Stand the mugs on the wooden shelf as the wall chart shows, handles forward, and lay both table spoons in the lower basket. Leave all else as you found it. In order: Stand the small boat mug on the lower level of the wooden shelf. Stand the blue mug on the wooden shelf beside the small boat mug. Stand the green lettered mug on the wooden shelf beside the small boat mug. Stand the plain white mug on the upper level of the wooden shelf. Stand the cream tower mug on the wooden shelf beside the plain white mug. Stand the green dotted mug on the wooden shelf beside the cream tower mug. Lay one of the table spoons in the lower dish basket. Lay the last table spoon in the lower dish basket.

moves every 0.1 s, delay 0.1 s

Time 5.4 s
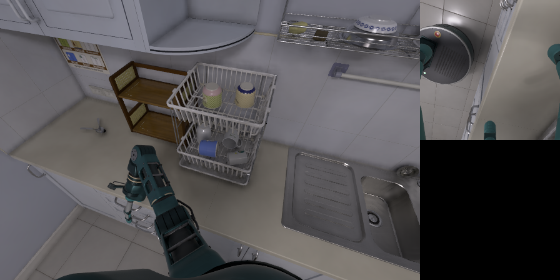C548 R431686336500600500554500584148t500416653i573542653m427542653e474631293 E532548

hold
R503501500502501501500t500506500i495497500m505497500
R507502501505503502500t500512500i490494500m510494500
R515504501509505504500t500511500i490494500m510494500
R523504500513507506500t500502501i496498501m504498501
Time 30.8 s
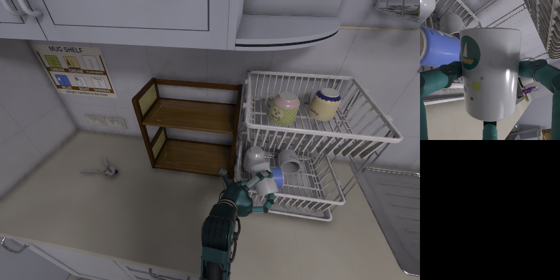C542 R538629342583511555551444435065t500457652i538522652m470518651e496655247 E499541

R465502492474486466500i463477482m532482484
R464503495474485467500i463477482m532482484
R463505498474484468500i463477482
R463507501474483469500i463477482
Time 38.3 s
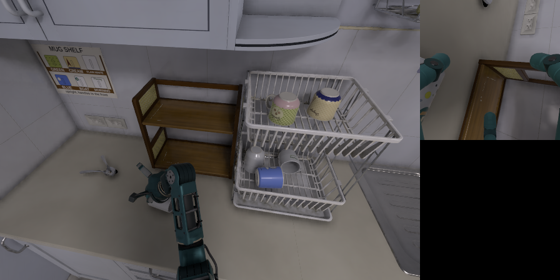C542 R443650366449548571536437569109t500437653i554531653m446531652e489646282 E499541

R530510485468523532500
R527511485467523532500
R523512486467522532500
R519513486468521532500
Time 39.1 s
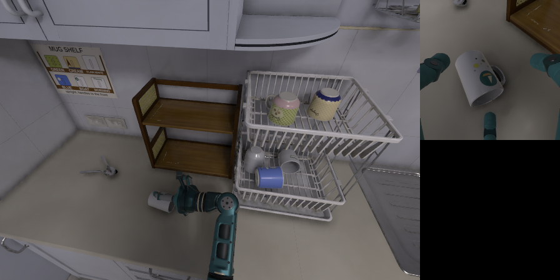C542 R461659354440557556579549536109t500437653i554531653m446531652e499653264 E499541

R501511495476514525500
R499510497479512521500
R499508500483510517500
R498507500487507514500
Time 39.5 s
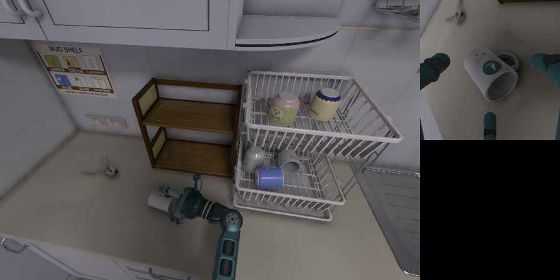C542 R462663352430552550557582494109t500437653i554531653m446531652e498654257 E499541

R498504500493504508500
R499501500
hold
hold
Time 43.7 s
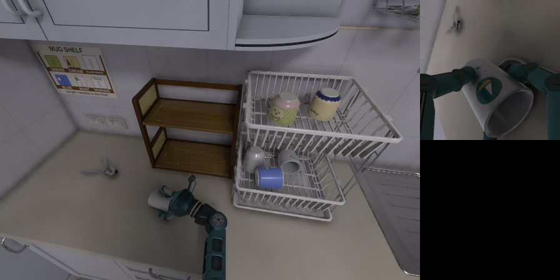C542 R452673359427547549541588476060t500472652i529517652m454527652e497654260 E499541

Rt500527486i465480479
Rt500525487i467481480m542476485
R500500500t500524488i468482481m541476486
R500495500i468482481
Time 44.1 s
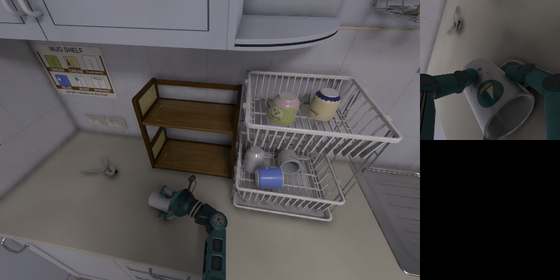C542 R452672359427547549540588476057t500475650i526515651m453527652e496654261 E499541

R499488501i467482481
R499482501i468483482
R500482500i468483482
R501488499i468483482
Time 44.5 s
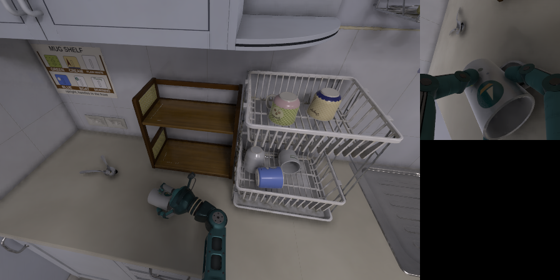C542 R452669359427547549541588476056t500476650i526515651m453527652e497654260 E499541

Rt500522489i468484482
R500498500i468484482
Ri468484482
R500499500501499499500i468484482
R500498500507497496500i468485482
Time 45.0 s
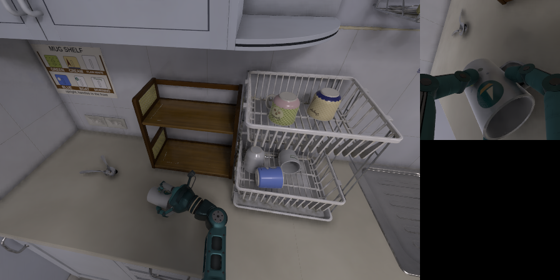C542 R452666359427547549541588476056t500475650i526515651m453527652e497654260 E499541

R500495501513494492500i467485482
R500493503521490486500i467485482
R500493504528487482500i467485482
R500494505534484479500i467486482
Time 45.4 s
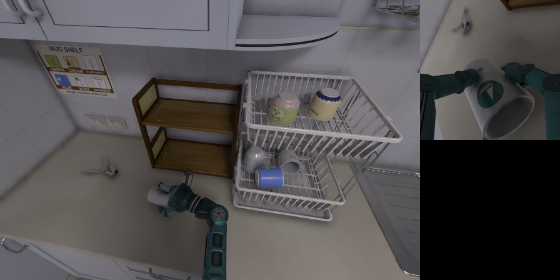C542 R452664359428547551552585494056t500475650i526515651m453527652e497653263 E499541

R500494504537482477500i467486482
R501495505539481476500i467486482
R502497505539480476500t499522489i467486482
R502498506539480476500i467487483
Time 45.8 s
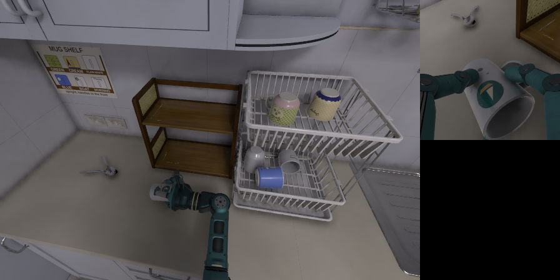C542 R452662361430542557570554546056t500475650i526515651m453527652e498651270 E499541

R502499506539480476500i467487483
R502500506538479477500i467487483
R502501506538478477500t499522490i467487483
R503501506538478478500t499522490i467487483
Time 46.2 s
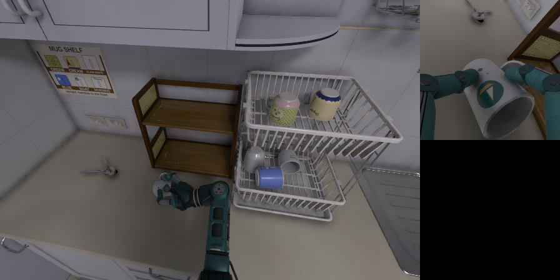C542 R452662363427536558563502578056t500475650i526515651m453527652e499648279 E499541

R503502506537477478500i467488483
R504502506536475479500t499522489i467488483
R505502506535474480500t499522489i467488483m541476485
R507501505533472480500t499522489i467488483
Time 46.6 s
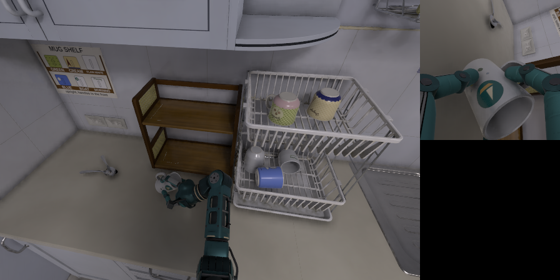C542 R454663366418531549522439576056t500475651i526515651m453527652e499644286 E499541

R507500504531471481500t499522489i467488483
R508499504528470482500t499521490i467488484
R509499503525469482500t499521490i467489484
R510498502522467483500t499521490i467489484
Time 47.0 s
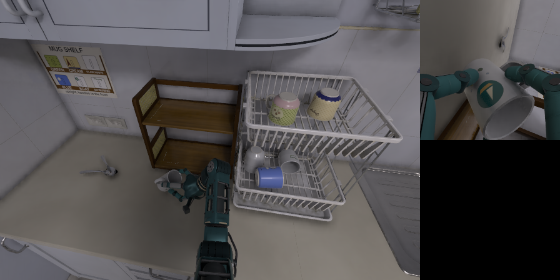C542 R456663367411536528477412542056t500475651i526515651m453527652e499639293 E499541

R510498501519467483500t499521490i467489484
R510497501516467484500t499521490i467489484
R509497500514466484500t499521490i467489484
R509497500512466484500t499521490i467489484
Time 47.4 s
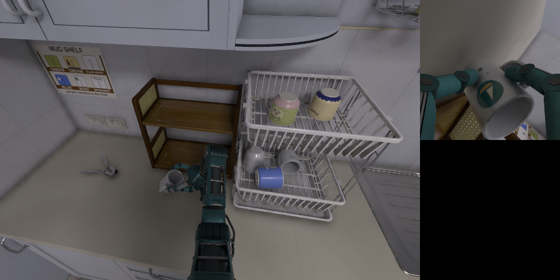C542 R460663367414551503449414504056t500475651i526515651m453527652e498632303 E499541

R509497500510467483500t499521490i467490484
R509497500508467483500t499521490i467490484
R508498500506467483500t499521490i467490484
R508499499504469484500t499521490i467490484
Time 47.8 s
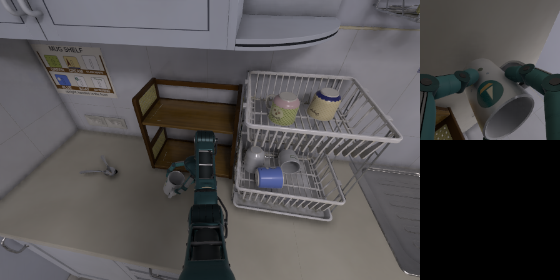C542 R465663366438573472439432459056t500475651i526515651m453527652e493623311 E499541

R507500499503472484500t499521490i468490485
R506501499502475485500t499520490i468491485
R505501500502478487500t499520490i468491485
R504501499501482489500t499520490i468491485
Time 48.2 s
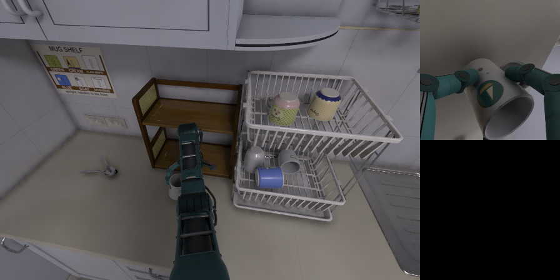C542 R469663366467584457446446435056t500475651i526515651m453527652e486617314 E499541

R503503499500486490500t499520490i468491485
R502508499500490493500t499520491i468491485
R502513500500493496500t499520491i468492485
R501515500500496498500t499520491i468492486
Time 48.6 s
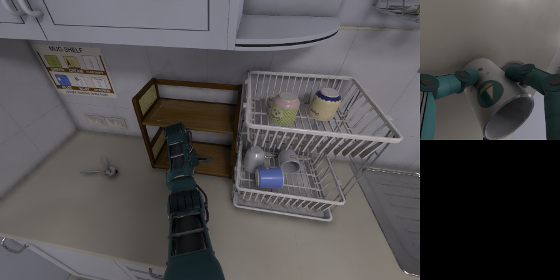C542 R471665365493588453456455422056t500475651i526515651m453527652e481616315 E499541

R500513500t499520491i468492486
R500507500t499520491i468492486
Rt499520491i468492486
Rt499520491i468492485
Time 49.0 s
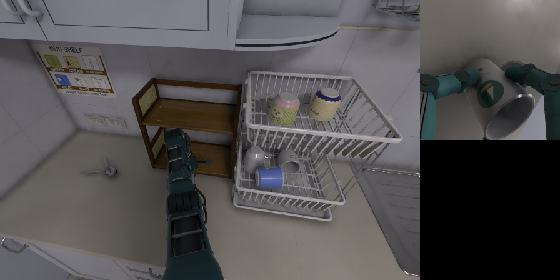C542 R472670365497588453458456421056t500475651i526515651m453527652e480616314 E499541

R500501500t499520491i468492486
R500502500t499515494i477490491m532481491
Rt500505498i491498498m511493499
Rt500499500i501500500m500500501
Rt500499500m499500500
Rt500498500i501501500m499500500
Rt500497500i501501500m499500500
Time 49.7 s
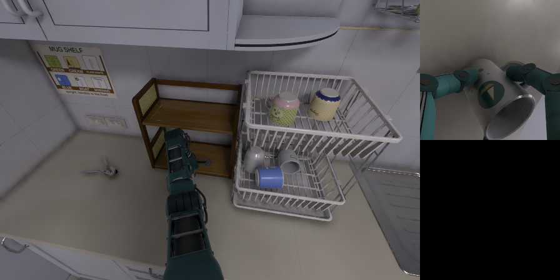C542 R472670366496588453458456421060t500474651i528516651m450529652e480616314 E499541

Rt500492500i506504500m497502500
Rt500480501i515509500m491505500
Rt500476502i518510501m488507500
Rt500477501i518510501m486508500
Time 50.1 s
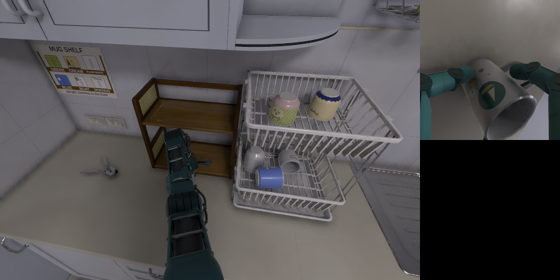C542 R472671365496588453458456421075t500464651i534520652m446531653e480616314 E499541

Rt500484500i513508500m489506500
Rt500491500m495503500
Rm500500499
Rm503498500
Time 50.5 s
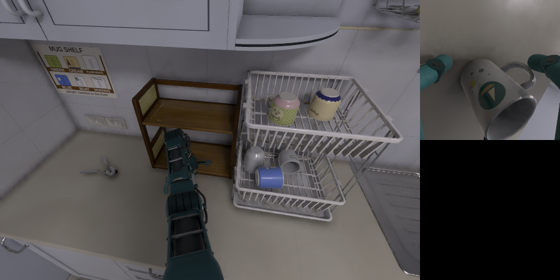C542 R472671365496588453458456421117t500439652i553530652m432539653e480616314 E499541

Rt500499500m503498500
Rm503498500
Rm504498500
Rm504498500
Rm504498500
Rm504498500
Rm504498500
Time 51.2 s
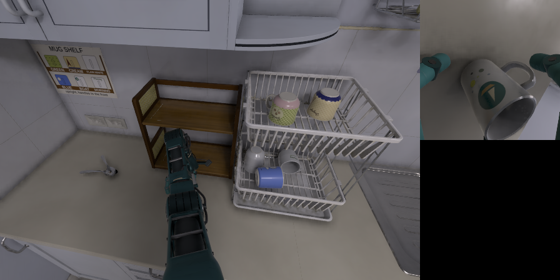C542 R472671365496588453458456421112t500437653i554531652m440534652e480616314 E499541

R500499500m504498500
R500491504m504498500
R501482509
R501477512501501500500
R501479510502503500500
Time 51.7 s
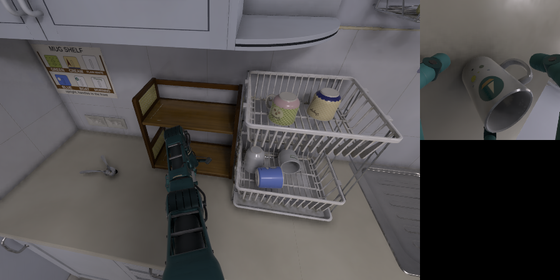C542 R472667367496588453458456421109t500437653i554531652m445532652e480614316 E499541

R501484505505505501500
R501489500507506502500
R502492495510508504500
R502491492513511505500
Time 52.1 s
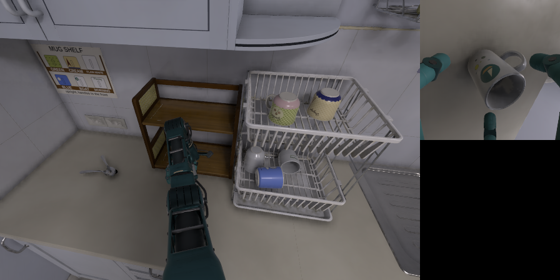C542 R472661370493590458455459421109t500437653i554531652m445532652e481614316 E499541

R502491488516513507500
R503491485518514508500
R503492482520514509500
R503493480522514510500
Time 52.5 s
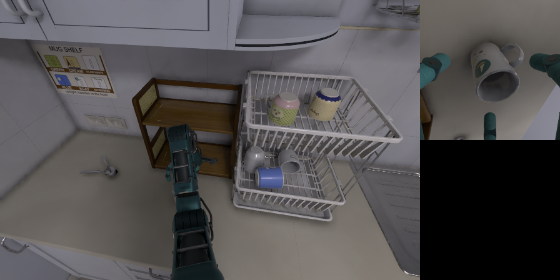C542 R472657366479596482443473422109t500437653i554531652m445532652e485628305 E499541

R502495480523513510500
R501497481523512510500
R500499484520510509500
R500500487518508508500
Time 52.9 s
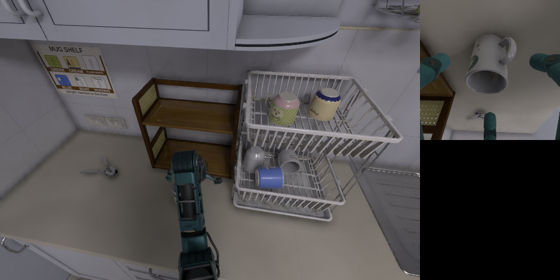C542 R473655360467593514433487427109t500437653i554531652m445532652e488643287 E499541

R500501491515506506500
R499502494512504505500
R499502497507502503500
hold
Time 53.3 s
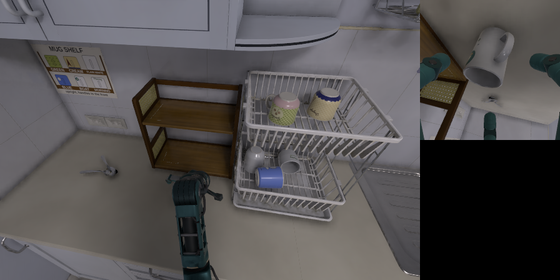C542 R473655356461582542425498433109t500437653i554531652m445532652e491651271 E499541

hold
hold
hold
hold
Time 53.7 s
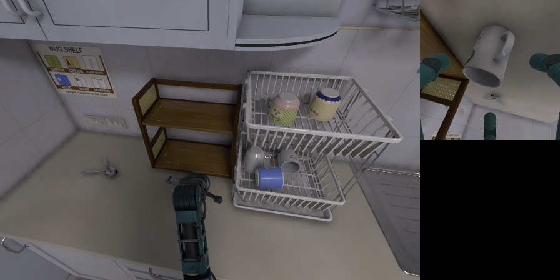C542 R472655356460580544425499434109t500437653i554531652m445532652e491651269 E499541

R500500501
R500501501
hold
hold
hold
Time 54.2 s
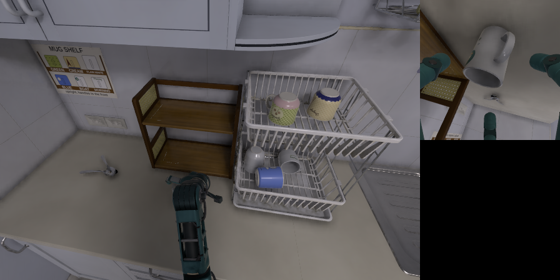C542 R472656356460581544425499434109t500437653i554531652m445532652e491651269 E499541

R496508504t500504500i495497500m505497500
R492516509t500509500
R489521512t500503500i495497500m505497500
R489521512t500501500i496498500m505497500
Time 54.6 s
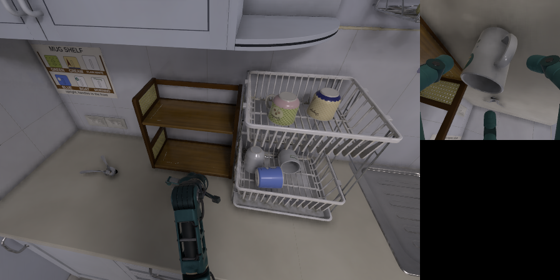C542 R470660358460581543425498434099t500443653i550529652m449529652e491652269 E499541

R491518510
R493514507t500502499
Rt500503499
R499502501t500498500
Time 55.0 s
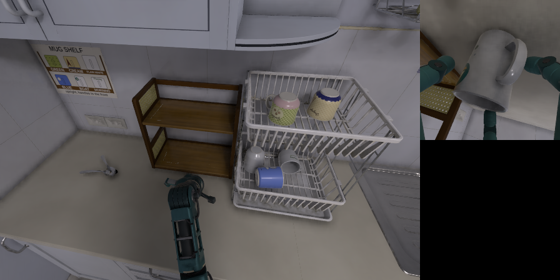C542 R467666362460581543425498434094t500443652i547527652m453527652e490652268 E499541

Rt500504500i493496500m507496500
Rt500502500i499500500m500500501
Rt500502500m499501500
hold
hold
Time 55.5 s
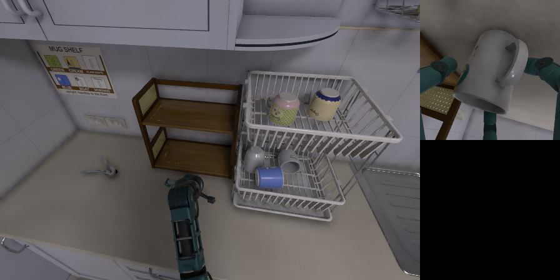C542 R467667362460581544425499434089t500446652i545526652m454526653e490652268 E499541

R500499500
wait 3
Rt500505500i495497500m504497500
hold
Rt500505500m504497500
Rt500505500i496498500m504498500
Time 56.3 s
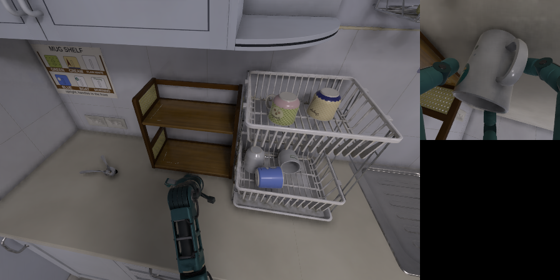C542 R467666362460581544425499434083t500450652i543525652m457525652e490651269 E499541

Rt500505500i496498500m504498500
Rt500505500i496498500m504498500
Rt500505500i496498500m504498500
Rt500499500i496498500m504498500
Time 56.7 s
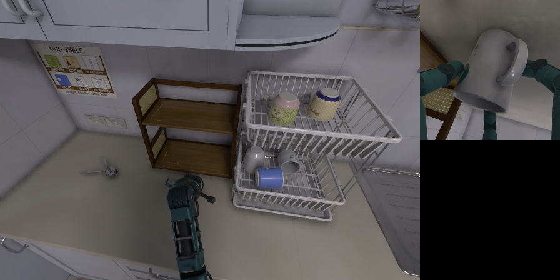C542 R467666362460581544425499434073t500455652i538522652m461523652e490651269 E499541

Rt500499500i496498500m499500500
Rt500507499i493496499m507496499
Rt500520495i479488493m523487493
Rt500530490i466481484m536479484
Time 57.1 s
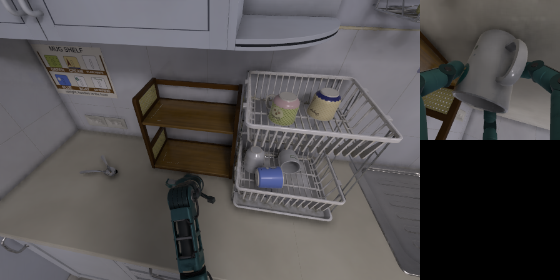C542 R467666362460581544425499434069t500456652i535520652m462522652e490651269 E499541

R500497500t500532489i464479482m537478482
R500491500m535480483
R500485500t500532489m534480484
R500482500i468481483
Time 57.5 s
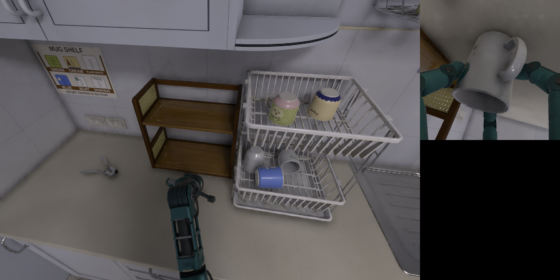C542 R467664362460581543425499434063t500457652i532518651m466520651e490651269 E499541

R500484500
hold
hold
hold
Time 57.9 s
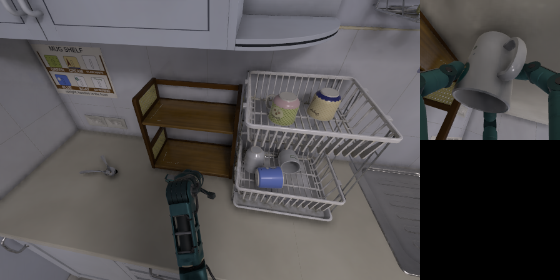C542 R467659362460581544425499434063t500457652i532518651m466520651e489650272 E499541

R501495510499506500500
R503490521498512499500i468480483m533480484
R504488536497518498500i469480483m533479484
R505489546496523498500i469480483m533479484
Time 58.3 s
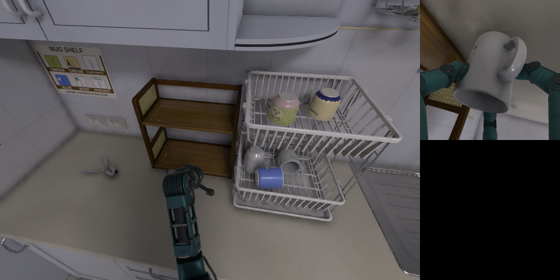C542 R468657368465582546418498442063t500457652i532518651m466520651e487648277 E499541

R506490553497526498500i469480483m533479484
R506492555497527499500i469480483m533479484
R507496551498525499500i469480484m533479485
R507499546499522499500i469479484m532479485
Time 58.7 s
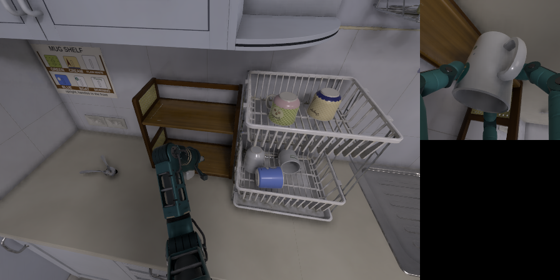C542 R471654386482585550404498471063t500457652i532518651m466520651e480636296 E499541

R507503538500518499500i469479483m532479484
R506504533500514499500i469479483m532478484
R505505526500511500500i469479483m532478484
R504505520500508500500i469479484m532478485
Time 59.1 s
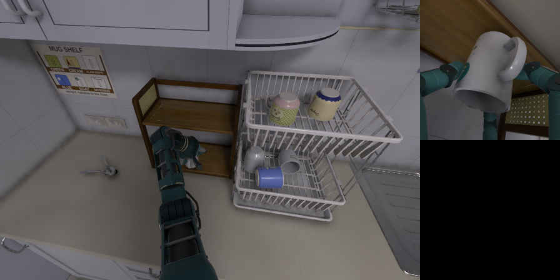C542 R474656405498585552400499499063t500457652i532518651m466520651e476620310 E499541

R504507514501505500500i469479484m532478485
R503507509501503500500i470479483m532478484
R502509505500502501500i470478483m532478484
R501508502i470478483m532478484
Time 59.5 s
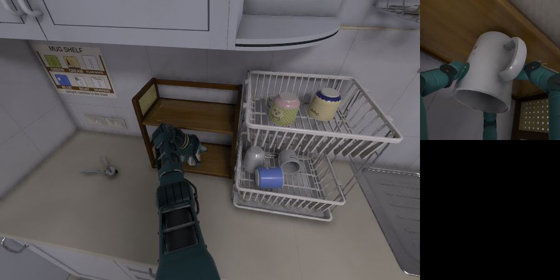C542 R475659410502585552400499506063t500457652i532518651m466520651e475610317 E499541

R500505500i470478484m532477485
R500502499i470478484m532477485
Ri470478484m531477485
Ri470478484m531477485
R500503500t500525492i477483489m525482490
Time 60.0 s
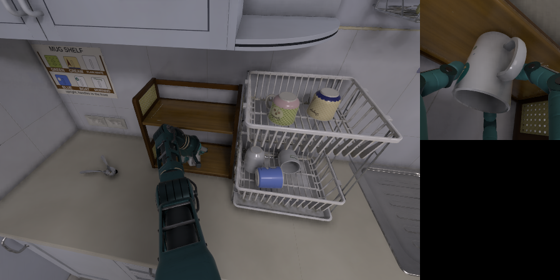C542 R476660411501585552400498506063t500457652i532518651m466520651e475608318 E499541

Rt500509498i492494497m509493498
Rt500499500i501500500m500500501
Rt500499500m499500500
Rt500499500i501501500m499501499
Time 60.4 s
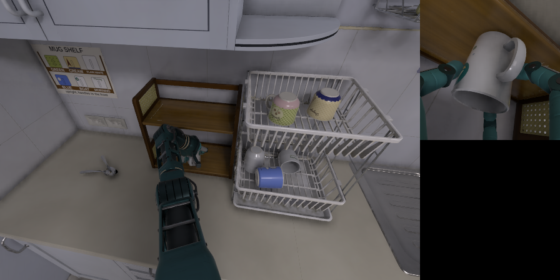C542 R476660411501585552400498506067t500454652i533519651m464521652e475608318 E499541

Rt500499500i502501500m499501499
Rt500495500i507504501m495503500
Rt500492500i510506501m493504500
Rt500495500m493504500
